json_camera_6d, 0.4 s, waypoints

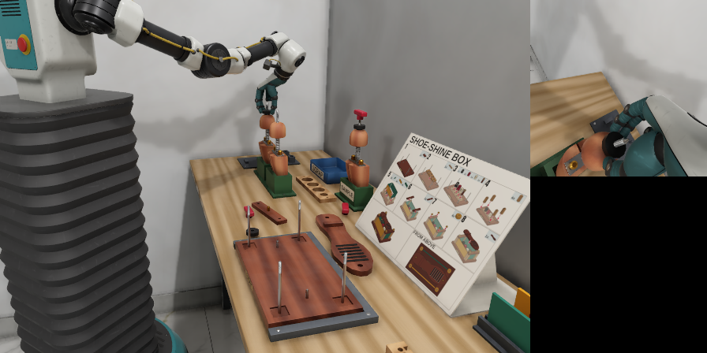R 8 -240 1540, 0 94 33, -71 -23 67, 32, tips 15 23 124, 24 70 126, 6 70 126, -10 40 66, -22 39 60. Base. Camera 536, -1 -94 -33
{"arm": {"position": [0.008, -0.240, 1.540], "rotation": [-0.707, 0.238, -0.666, -0.707, -0.232, 0.668], "gripper": 0.032, "thumb": [0.015, 0.023, 0.124], "index": [0.024, 0.070, 0.126], "middle": [0.006, 0.070, 0.126], "ring": [-0.010, 0.040, 0.066], "little": [-0.022, 0.039, 0.060]}, "base": [0.000, 0.000, 0.000]}

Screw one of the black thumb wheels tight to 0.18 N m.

{"arm": {"position": [0.007, -0.240, 1.541], "rotation": [-0.762, 0.218, -0.610, -0.648, -0.251, 0.719], "gripper": 0.014, "thumb": [0.015, 0.027, 0.124], "index": [0.024, 0.065, 0.126], "middle": [0.006, 0.064, 0.126], "ring": [-0.010, 0.040, 0.066], "little": [-0.021, 0.040, 0.060]}, "base": [0.000, 0.000, 0.000]}
